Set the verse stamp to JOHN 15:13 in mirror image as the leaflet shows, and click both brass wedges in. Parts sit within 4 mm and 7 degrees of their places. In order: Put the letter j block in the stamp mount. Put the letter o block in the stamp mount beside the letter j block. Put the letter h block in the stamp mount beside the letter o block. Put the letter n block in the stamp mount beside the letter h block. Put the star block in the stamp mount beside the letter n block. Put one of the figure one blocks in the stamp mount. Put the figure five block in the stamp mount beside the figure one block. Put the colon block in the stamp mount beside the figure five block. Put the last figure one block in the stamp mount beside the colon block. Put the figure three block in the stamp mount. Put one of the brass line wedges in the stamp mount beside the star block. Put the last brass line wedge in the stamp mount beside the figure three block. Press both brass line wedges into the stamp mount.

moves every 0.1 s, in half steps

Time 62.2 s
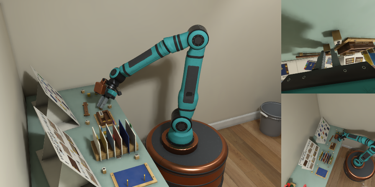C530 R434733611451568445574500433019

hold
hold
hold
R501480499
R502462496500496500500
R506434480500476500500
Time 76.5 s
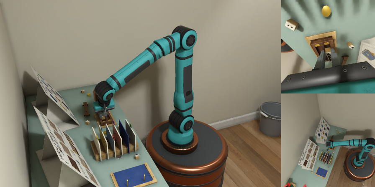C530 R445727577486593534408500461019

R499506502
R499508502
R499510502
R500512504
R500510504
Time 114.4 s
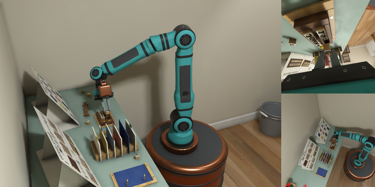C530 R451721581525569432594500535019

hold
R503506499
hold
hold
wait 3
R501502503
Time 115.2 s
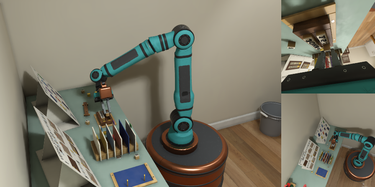C530 R451724581526569432593500536019

R499506504
R498510506
R499510504
R501508503
R504506501
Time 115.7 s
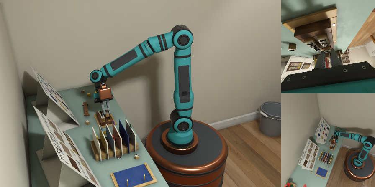C530 R451726582526569432593500536019

R504508501
R502510501
R501512503
R501510503
R501506503
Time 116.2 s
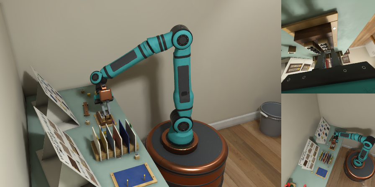C530 R451728582526569432593500536019

hold
hold
hold
R502498501500500500510
R502498501500500500503
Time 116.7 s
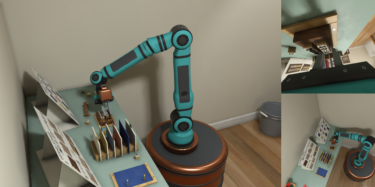C530 R451728583526569432593500536027

hold
hold
hold
hold
hold
R502488501
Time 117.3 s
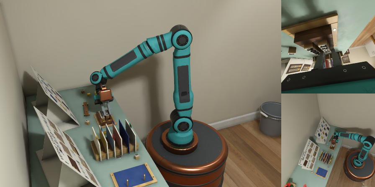C530 R451728582526569432593500536022

R501472503
R497442507500506500500
R490418520500518500512
R474414546500544500500
R458424574502570501500
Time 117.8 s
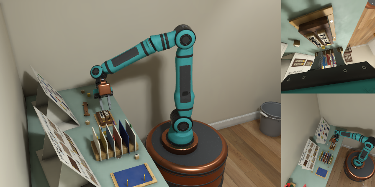C530 R449718585520569430596500528034

R446446591502590501500
R440464597502598500500
R440478599502602500500
R439486604502602500500
R437490607502604501500
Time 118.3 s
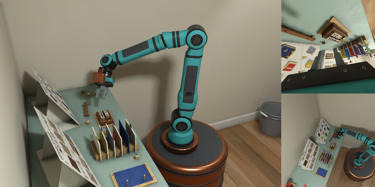C530 R437710604475570433593499464034

R436494611503604501500
R434496611503604501500
R434498611501602502500
R439500603501594501500
R445502596503588502500
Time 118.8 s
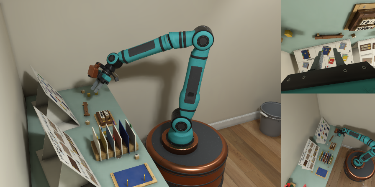C530 R424710626439571465549498413034

R451502585504578502500
R455502574504570502500
R458502567502564501500
R463504560502558500500
R465506557502556500500
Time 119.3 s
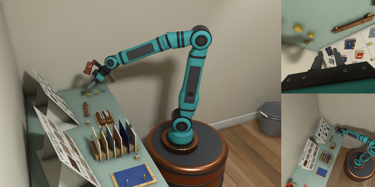C530 R415711641430572498502499400034

R467506556502554502500
R465506554502556502500
R465508555502556500500
R462512561500564500500
R458518569502570499500
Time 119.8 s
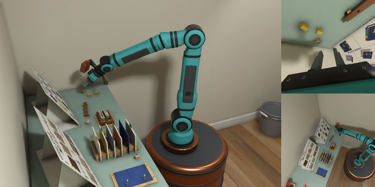C530 R408713652435572525464499407034

R454530574502578499500
R448554583502584499500
R452576579502578499500
R465586558503556500500
R482580530
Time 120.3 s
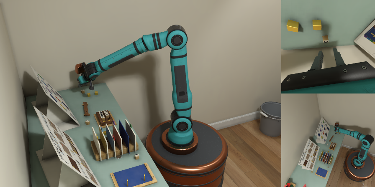C530 R398724667456573553422500437034

R497560510
R502538501502504501500
R503520500
hold
hold
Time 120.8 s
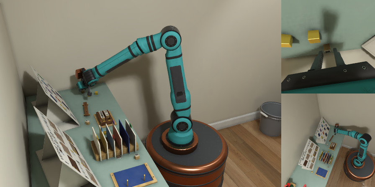C530 R397733669459572556419500441034

hold
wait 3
R500496500500502500500
R499498502500504500466
hold
R502498501
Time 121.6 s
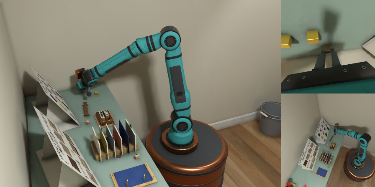C530 R397733669460572557418500443019

hold
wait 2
R503482500
R502462497500498500500
R511426484500486500500
R521402466500468500500
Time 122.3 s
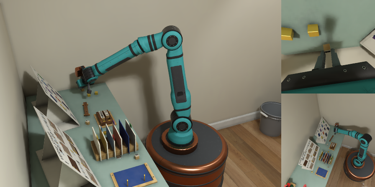C530 R397726668458572556420500440019

R539398442500444500500
R550412424500424500500
R551436419499418501500
R548456421498422501500
R543470428498428501500
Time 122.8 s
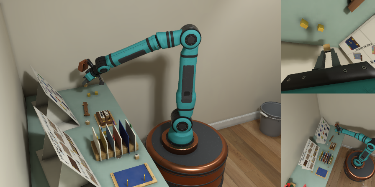C530 R406712654438572530458501409019

R541480433498434501500
R539482438499438503500
R539484438499442503500
R540486438500442502500
R541486434500440500500
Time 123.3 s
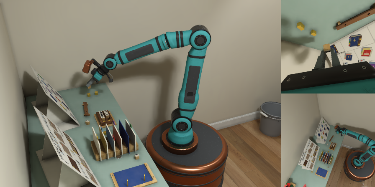C530 R414709641431572502498501400019

R544490429500436500500
R548488423498432500500
R554490411498424500500
R560490398498414500500
R566492389498406499500
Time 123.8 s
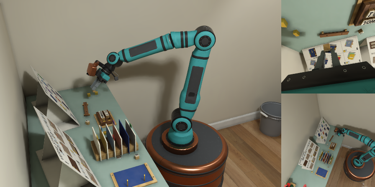C530 R424707624439572468547501412019

R569494384498400499500
R570496386498400499500
R568500388497400497500
R568502391497400497500
R566506392496400498500
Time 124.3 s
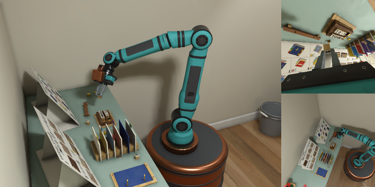C530 R438707602472573437592501461019

R566512396496400497500
R566518398497400499500
R565538399500402498500
R562556402500410498500
R547570427500434496500
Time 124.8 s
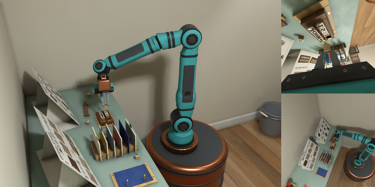C530 R450714581516573433597501525019

R531572455499460496500
R516558482
R506540494
R503522499500498500500
hold
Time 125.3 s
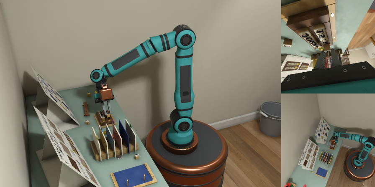C530 R452724578526572435593500537019

hold
hold
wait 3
R499502502
R498506506500502500500
R498510506
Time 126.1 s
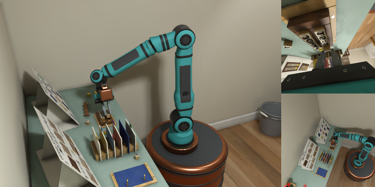C530 R452725578525572435593500537019

R499510504
R501508503502500501500
R502506501
R504508501
R502510501
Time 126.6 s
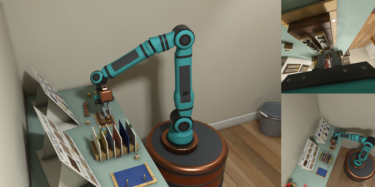C530 R452727579525572436593500536019

R501510503
R500508504
R500506504
hold
hold
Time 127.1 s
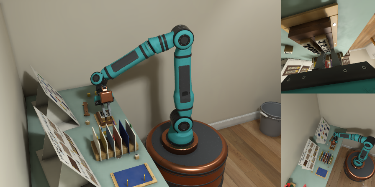C530 R452729579525572436593500536019

hold
hold
R502498501500500500510
R502498501500500500503
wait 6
R503488499
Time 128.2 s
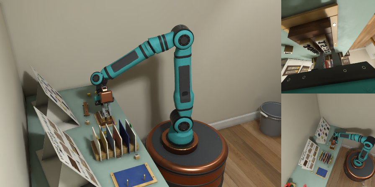C530 R452729579525572436593500536022

R502474501
R501444503500504500500
R496418509500514500512
R487400529500538500500
R475398551500564500500
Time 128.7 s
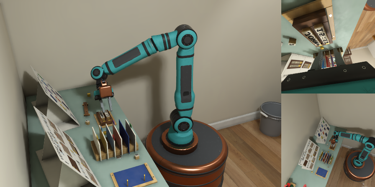C530 R451718581521572434595499530034

R466414569499584502500
R461436578500594502500
R459456581500598502500
R456468586500600502500
R455476589500600502500
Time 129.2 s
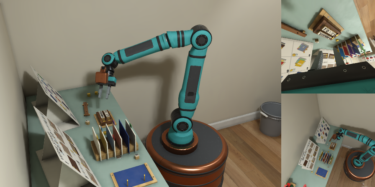C530 R443705595479572434595499469034

R453482593501600502500
R453486594501600502500
R451490596499600503500
R454494592501596501500
R456498589502590501500
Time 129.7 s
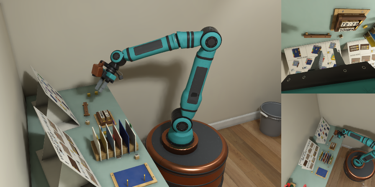C530 R433703614443573462554499416034

R458498580502582504500
R461500572503574504500
R464502566501568503500
R467504562501566502500
R469506560502564502500
